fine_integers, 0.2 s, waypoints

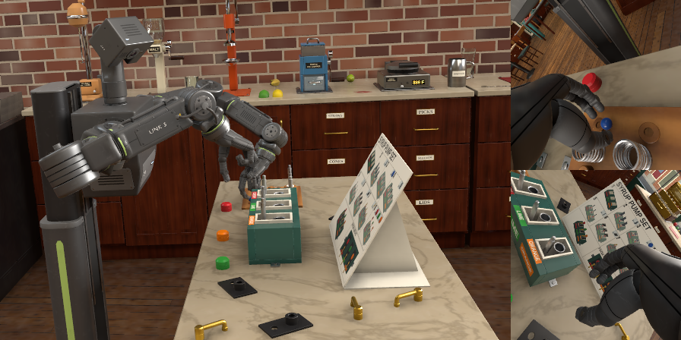R 392 -332 1053, 0 0 -100, 85 52 0, 41, tips 13 12 105, 20 66 106, 5 66 105, -8 34 55, -18 32 50. L 394 251 833, -1 0 -100, 77 64 0, 25, tips 13 -20 104, 20 -58 105, 5 -58 105, -9 -34 56, -18 -33 50. Base. Camera 486 -1825 1448, -3 97 -25, 100 2 -5
39169,-33180,105280,-15341,-27402,-79,4137,1259,1224,10451,1965,6635,10556,542,6608,10522,-809,3417,5515,-1825,3233,4989,39380,25119,83300,-13269,-28409,23,2510,1267,-2032,10411,1986,-5834,10499,503,-5770,10507,-862,-3384,5565,-1816,-3286,5035,0,0,0

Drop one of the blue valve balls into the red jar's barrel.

39140,-33159,105295,-15335,-27398,-78,4186,1274,1155,10446,1964,6652,10557,545,6613,10519,-810,3419,5528,-1792,3236,4927,39402,25133,82202,-13279,-28436,-14,2542,1278,-2010,10413,1986,-5852,10503,501,-5827,10500,-886,-3392,5514,-1796,-3276,5061,6,-4,-1
